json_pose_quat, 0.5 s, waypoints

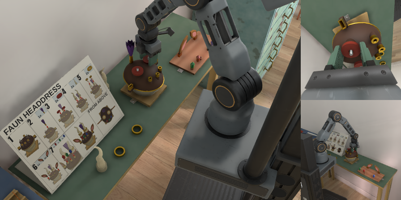R 432 -189 160, 0 0 -100, -89 45 0, 43. Base. Camera 32 754 1152, 24 -58 -78, -92 -38 0
{"arm": {"position": [0.432, -0.189, 0.160], "rotation": [0.000, -0.525, 0.851, 0.001], "gripper": 0.043}, "base": [0.000, 0.000, 0.000]}

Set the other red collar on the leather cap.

{"arm": {"position": [0.432, -0.189, 0.159], "rotation": [-0.001, -0.522, 0.853, 0.002], "gripper": 0.056}, "base": [0.000, 0.000, -0.001]}
